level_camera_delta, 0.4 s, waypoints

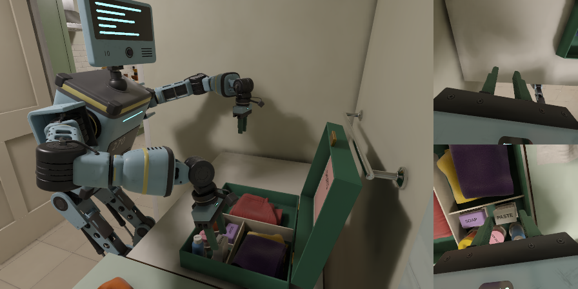R 3 496 559, 25 96 -8, -36 2 -93, 55. L 120 365 1138, 0 100 0, -51 0 -86, 31. Base. Camera 1389, 0 36 93, 100 0 0

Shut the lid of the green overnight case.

R508439510495500487507 L500500500 B500500500
